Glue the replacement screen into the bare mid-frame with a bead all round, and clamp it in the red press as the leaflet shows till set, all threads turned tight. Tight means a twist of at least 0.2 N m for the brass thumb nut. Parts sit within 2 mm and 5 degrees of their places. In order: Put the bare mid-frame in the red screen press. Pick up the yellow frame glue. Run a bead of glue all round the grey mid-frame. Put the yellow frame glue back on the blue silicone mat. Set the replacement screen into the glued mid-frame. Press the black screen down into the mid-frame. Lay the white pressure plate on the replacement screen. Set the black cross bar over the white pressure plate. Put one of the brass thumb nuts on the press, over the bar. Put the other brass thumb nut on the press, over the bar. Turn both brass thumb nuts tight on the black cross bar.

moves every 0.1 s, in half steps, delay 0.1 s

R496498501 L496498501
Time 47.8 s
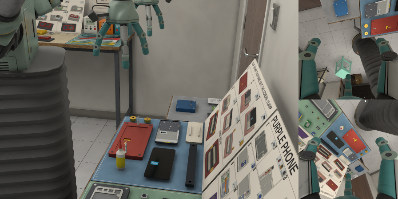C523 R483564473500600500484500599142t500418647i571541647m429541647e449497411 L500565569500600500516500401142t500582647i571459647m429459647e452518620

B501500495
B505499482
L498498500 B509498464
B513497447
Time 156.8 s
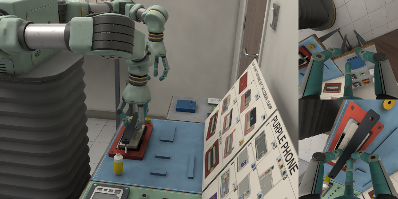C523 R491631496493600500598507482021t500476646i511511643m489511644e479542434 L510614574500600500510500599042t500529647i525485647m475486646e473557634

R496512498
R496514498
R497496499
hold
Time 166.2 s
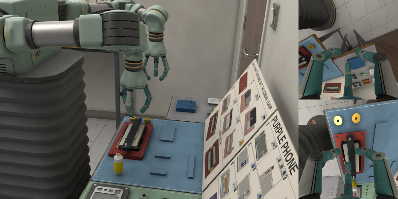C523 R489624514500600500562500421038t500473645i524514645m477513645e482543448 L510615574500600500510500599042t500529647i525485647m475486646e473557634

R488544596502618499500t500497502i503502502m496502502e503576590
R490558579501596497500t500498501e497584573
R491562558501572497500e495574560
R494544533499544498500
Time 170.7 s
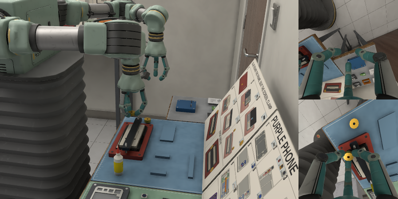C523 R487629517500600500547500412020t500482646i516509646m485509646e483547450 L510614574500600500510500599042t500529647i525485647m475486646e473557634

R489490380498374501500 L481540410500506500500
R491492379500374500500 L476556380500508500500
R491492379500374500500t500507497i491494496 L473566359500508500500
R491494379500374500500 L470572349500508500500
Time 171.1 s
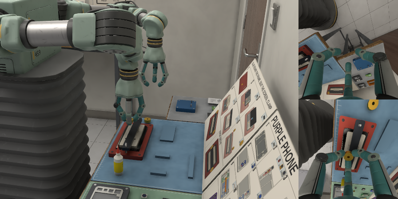C523 R486628499500600500590500457020t500482646i516509646m485509646e479539436 L508619564500600500512500599042t500529647i525485647m475486646e479561627

R490498381498376501500 L468570350500508500500
R490502389498380501500 L469566359499508498500
R491504406498400501500 L475552386499508498500
R491504427500422500500 L482538419
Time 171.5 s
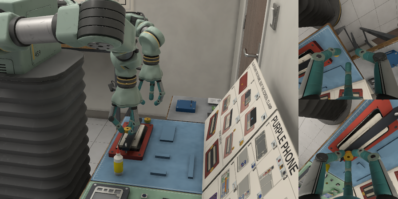C523 R485628482500600500598500519020t500482646i516509646m485509646e473533422 L504630542500600500516500599042t500529647i525485647m475486646e489570610

R495502455500452500500 L489520451
R496500477500474500500
hold
hold
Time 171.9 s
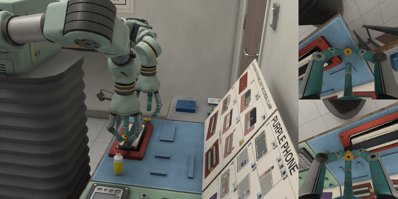C523 R484629473500600500586500550020t500482646i516509646m485509646e470531416 L502635532500600500519500598042t500529647i525485647m475486646e492575601

hold
hold
hold
L498506501
L498516501
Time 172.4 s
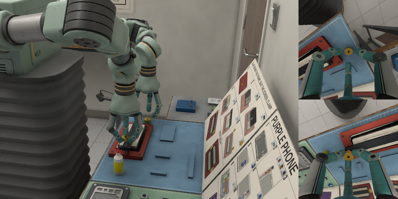C523 R484629472500600500586500552020t500482646i516509646m485509646e470530416 L502635531500600500519500598042t500529647i525485647m475486646e492575601

L498528501
L498534501
L497534499
L497528499
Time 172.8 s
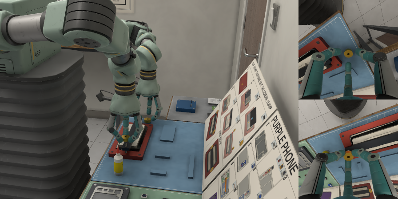C523 R484629472500600500586500552020t500482646i516509646m485509646e470530416 L502639531500600500519500598042t500529647i525485647m475486646e491577601

L497518499
hold
hold
hold
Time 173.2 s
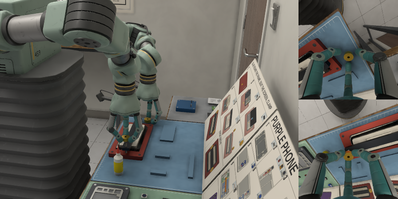C523 R484629472500600500586500552020t500482646i516509646m485509646e470530416 L502643531500600500519500598042t500529647i525485647m475486646e491580601

hold
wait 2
Lt500491500i492505500m507504500
Lt500488500i489506500m510505500
Lt500487500i489507500m510506500
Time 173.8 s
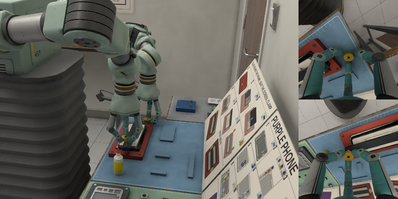C523 R484629472500600500586500552020t500482646i516509646m485509646e470530416 L502643531500600500519500598034t500524647i522487647m478488647e491580601

Lt500498499i497502498m503501499
Lt500495497i494504496m506503497
Lt500492496i490506494m510505495
hold
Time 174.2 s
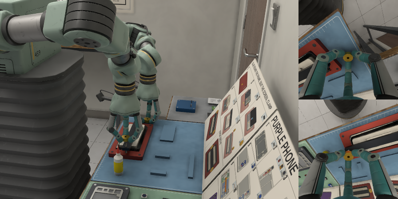C523 R484629472500600500586500552020t500482646i516509646m485509646e470530416 L502643531500600500519500598021t500518646i516491646m483490646e491580601

Lm509505496
hold
Lt500493497
hold
Li490506495m509506495
hold
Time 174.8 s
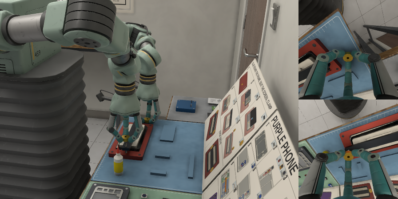C523 R484629472500600500586500552020t500482646i516509646m485509646e470530416 L502643531500600500519500598020t500517646i516491646m484491646e491580601

L497492499
L497486499
Ri490494495m508495496 L494466494500496500500
L490440487500490500500
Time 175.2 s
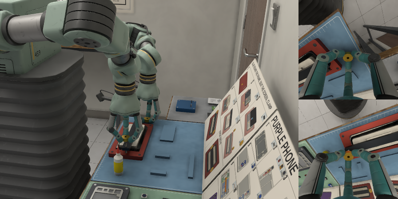C523 R484629472500600500586500552020t500482646i516509646m485509646e470530416 L502642531500600500519500598020t500517646i516491646m484491646e491579601

L479422471500476500500
L463418450500458500500
L453436437500448500500
L453460437500448500500
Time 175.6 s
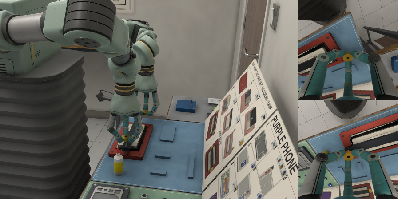C523 R484629472500600500586500552020t500482646i516509646m485509646e470530416 L499632527500600500506500600020t500517646i516491646m484491646e493576598

L463480450501458502500
Lt500492496m509504496
L487496485
hold
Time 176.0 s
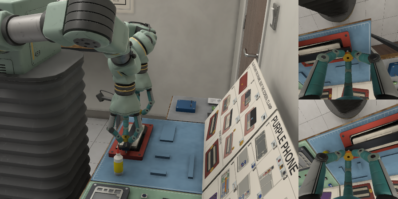C523 R484629472500600500586500552020t500482646i516509646m485509646e470530416 L493629520500600500485500599020t500517646i516491646m484491646e496577590

hold
hold
hold
L498498501
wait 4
L498498501
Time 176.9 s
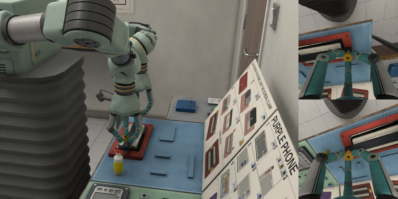C523 R484629472500600500586500552020t500482646i516509646m485509646e470530416 L493629520499600500484500599020t500517646i516491646m484491646e496577589

L499498503
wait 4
R497500499 L498500501
R499504498 L497502502
R499508498 L497506502499500498500
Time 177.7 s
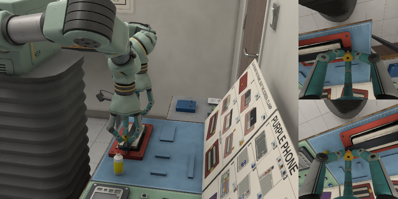C523 R484629472500600500586500552020t500482646i516509646m485509646e470530416 L493629520499600500484500599020t500517646i516491646m484491646e496577589

R499510498 L497510502
R498510501 L498512501
R498512501 L498512501
R498512501 L498512501
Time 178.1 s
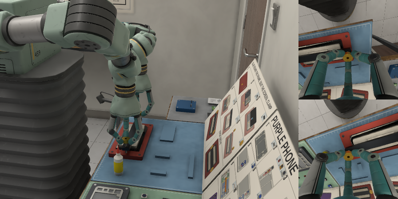C523 R484630472500600500586500552020t500482646i516509646m485509646e470532416 L493631520500600500484500599020t500517646i516491646m484491646e495578590

R498512501 L498512501
R497510499i492495496m505497498 L498510501
Rt500505498i493496497m503498499
hold
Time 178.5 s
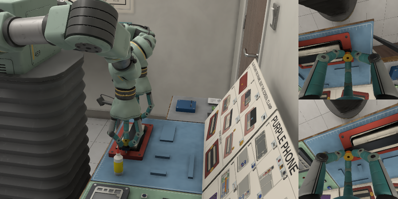C523 R485632472500600500586500552020t500482646i516509646m485509646e470533416 L493633520500600500484500599020t500517646i516491646m484491646e495580590

Rm504497498 Li489505496m509506496
R497498499t501506497i491495495m506497497
Ri490494495m507496497
Rt501507496m508496496
R497498499500522500500i489493495 L498498501502522499500
R497498499500564500500 L498498501502564499500i489506494m509506495
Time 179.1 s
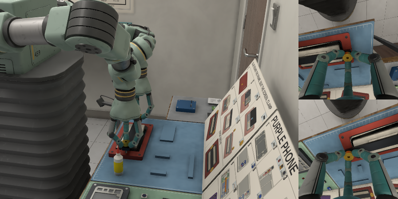C523 R484633472500600500586500552020t500483645i517509646m485509646e471534416 L493633520500600500484500599020t500517646i516490647m484490646e494580590

R497498499500606500500 L498498501502606499500
R497498499500634500500t501504499i492496497m503497499 L500498500500634500500
R497498499500646500500i492496496 L500498500500648500500e517442497
R496498500500650500500t501505498i491496496 L500498500500652500500
